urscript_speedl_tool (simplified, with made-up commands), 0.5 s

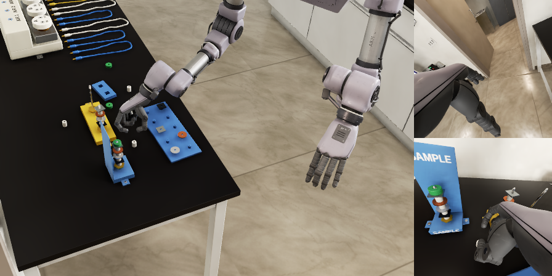R -185 1222 1254, 7 90 -43, -99 11 5, 14, tips 16 26 108, 23 67 109, 5 43 74, -11 40 66, -27 37 60. L 349 969 897, 0 100 0, 55 0 84, 96, tips 15 12 123, 26 -105 124, 5 -106 125, -16 -106 122, -40 -102 103. Base. Camera 1285, 4 70 71, 100 -5 0

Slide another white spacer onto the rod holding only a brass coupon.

right: speedl(in_tool([-0.025, 0.001, 0.063, 0.00, 0.00, 0.00]), a=5)
right: rq_move(216)
right: set_thumb([0.000, 0.000, 0.000])
right: set_index([0.000, 0.000, 0.000])
right: set_middle([0.000, 0.000, 0.000])
right: set_ring([0.000, 0.000, 0.000])
right: set_little([0.000, 0.000, 0.000])
left: speedl(in_tool([0.000, 0.000, 0.000, 0.00, 0.00, 0.00]), a=5)
left: rq_move(0)
left: set_thumb([0.000, 0.000, 0.000])
left: set_index([0.000, 0.000, 0.000])
left: set_middle([0.000, 0.000, 0.000])
left: set_ring([0.000, 0.000, 0.000])
left: set_little([0.000, 0.000, 0.000])
set_base([0.000, 0.000, 0.000])
